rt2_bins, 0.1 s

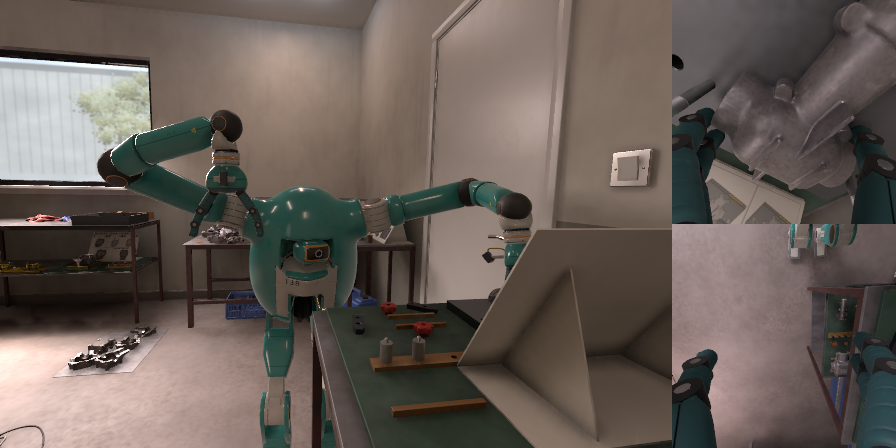R 369 -199 1083, 0 0 -100, 0 100 0, 126, tips 0 -75 146, 12 74 147, -12 74 147. L 483 491 917, 20 5 -98, -55 83 -7, 126, tips 0 75 146, 12 -73 147, -12 -67 148. Base. Camera 1124 -63 1178, -98 15 -10, 15 99 2

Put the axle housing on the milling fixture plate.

0 128 128 128 128 128 128 0 128 128 128 128 128 128 128 128 128 128 128 132 128 128 128 0 128 128 128 128 128 128 128 128 128 128 128 128
